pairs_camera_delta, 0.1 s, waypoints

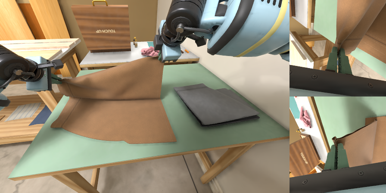R 65 -158 440, -10 10 99, 11 99 -8, 3. L -375 -68 483, -11 8 99, 10 99 -7, 5. Base. Head -9 39. Camera 386, 0 -78 -63

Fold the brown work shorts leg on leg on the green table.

R: position x=-5 y=-27 z=+19 rotation rx=+4.0 ry=-0.2 rz=+0.4 grip=-3 | L: position x=-3 y=-14 z=+11 rotation rx=+0.6 ry=-0.2 rz=-0.1 grip=-3 | base forward=+0 left=+0 turn_left=+0.0 | head pan=+0.3 tilt=+1.0
